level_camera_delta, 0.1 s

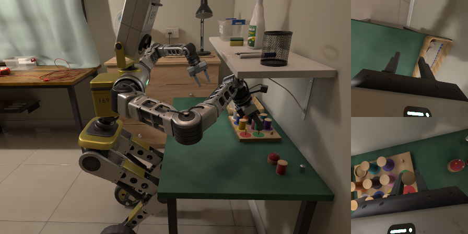R 323 416 811, 57 82 -2, -2 0 -100, 29. L 158 382 1306, 42 91 -2, 90 -42 -6, 49. Base. Camera 1212, -1 42 91, 100 3 0

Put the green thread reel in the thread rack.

R508501515500500500471 B500500500
